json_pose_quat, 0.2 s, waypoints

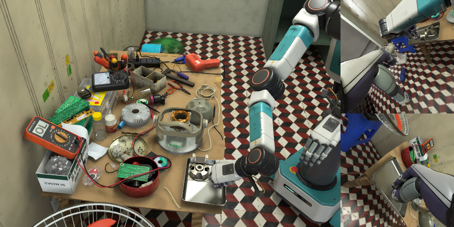R 659 -72 50, -24 -29 -93, 77 -64 0, 0, tips 15 39 122, 24 54 121, 6 53 121, -8 29 64, -17 31 56. L 412 93 188, -2 0 -100, -100 0 2, 93, tips 15 10 122, 21 -103 119, 4 -105 123, -13 -106 119, -28 -102 98. Camera 1244 385 976, -48 -60 -64, -78 62 0
{"right": {"position": [0.659, -0.072, 0.050], "rotation": [0.080, 0.890, 0.415, -0.173], "gripper": 0.000, "thumb": [0.015, 0.039, 0.122], "index": [0.024, 0.054, 0.121], "middle": [0.006, 0.053, 0.121], "ring": [-0.008, 0.029, 0.064], "little": [-0.017, 0.031, 0.056]}, "left": {"position": [0.412, 0.093, 0.188], "rotation": [0.006, 0.707, -0.707, -0.006], "gripper": 0.093, "thumb": [0.015, 0.010, 0.122], "index": [0.021, -0.103, 0.119], "middle": [0.004, -0.105, 0.123], "ring": [-0.013, -0.106, 0.119], "little": [-0.028, -0.102, 0.098]}}

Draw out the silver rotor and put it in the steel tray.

{"right": {"position": [0.659, -0.072, 0.051], "thumb": [0.015, 0.049, 0.118], "index": [0.022, 0.050, 0.119], "middle": [0.006, 0.051, 0.121], "ring": [-0.008, 0.029, 0.062], "little": [-0.017, 0.031, 0.058]}}
